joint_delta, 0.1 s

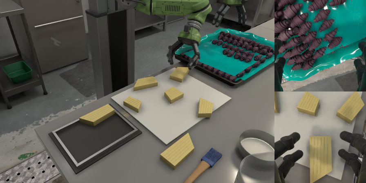R joints -38 -8 59 40 92 130 -33, 480 -92 77, 20 -64 -74, -95 -31 0, 68, tips 18 -42 146, 18 42 146, -18 42 146, -18 -41 146. L joints 23 -17 60 75 116 156 150, 443 339 137, 4 -3 -100, -52 -86 0, 126, tips 18 74 147, 18 -74 147, -18 -74 147, -18 74 147. Torso joints 806. Base. Camera 968 -788 546, -59 54 -60, 67 74 1

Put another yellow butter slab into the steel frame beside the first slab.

R500504492500504494507501t500500500i500500500m500500500r500500500 B500500500
